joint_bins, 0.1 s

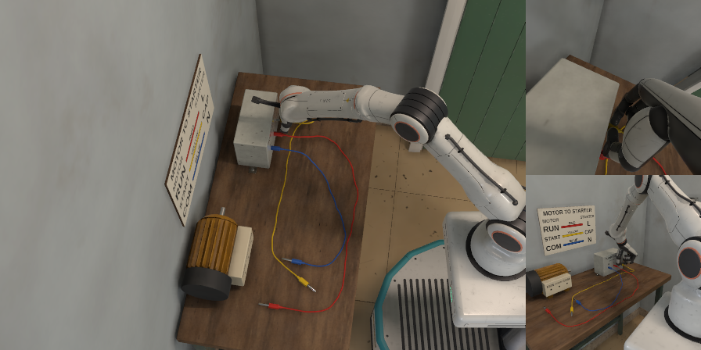R joints 35 50 82 151 -44 -64, 609 -470 46, 20 10 -97, -27 -95 -16, 0, tips 24 52 154, 27 79 157, 9 64 89, -14 61 80, -31 59 72. Torso joints 575. Base. Camera 550 621 1848, 6 -45 -89, -100 -2 -6

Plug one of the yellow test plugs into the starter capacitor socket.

128 129 127 129 128 128 0 128 128 128 129 128 127 128 128 128 128 128 128 128 128 128 128 128 128 128
